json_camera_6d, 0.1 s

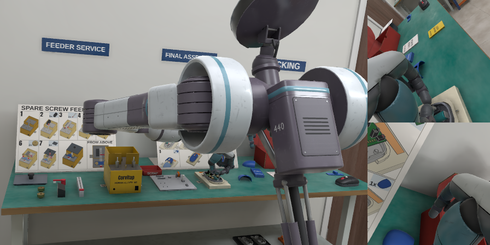R 350 106 1954, 11 98 16, 14 -18 97, 40, tips 21 16 153, 21 100 155, 9 54 93. L 156 224 1641, -14 93 35, -90 3 -44, 0, tips 24 -46 133, 28 -67 135, 9 -55 82. Base. Camera 563, 9 -98 -19
{"right": {"position": [0.350, 0.106, 1.954], "rotation": [-0.984, 0.086, 0.156, 0.139, -0.177, 0.974], "gripper": 0.040, "thumb": [0.021, 0.016, 0.153], "index": [0.021, 0.100, 0.155], "middle": [0.009, 0.054, 0.093]}, "left": {"position": [0.156, 0.224, 1.641], "rotation": [0.424, 0.377, -0.824, -0.895, 0.035, -0.444], "gripper": 0.000, "thumb": [0.024, -0.046, 0.133], "index": [0.028, -0.067, 0.135], "middle": [0.009, -0.055, 0.082]}, "base": [0.000, 0.000, 0.000]}

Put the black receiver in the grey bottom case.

{"right": {"position": [0.350, 0.106, 1.955], "rotation": [-0.984, 0.086, 0.156, 0.139, -0.177, 0.974], "gripper": 0.041, "thumb": [0.021, 0.017, 0.153], "index": [0.021, 0.099, 0.154], "middle": [0.009, 0.054, 0.092]}, "left": {"position": [0.157, 0.230, 1.642], "rotation": [0.429, 0.383, -0.818, -0.891, 0.031, -0.453], "gripper": 0.000, "thumb": [0.025, -0.050, 0.132], "index": [0.029, -0.063, 0.134], "middle": [0.009, -0.055, 0.082]}, "base": [0.000, 0.000, 0.000]}
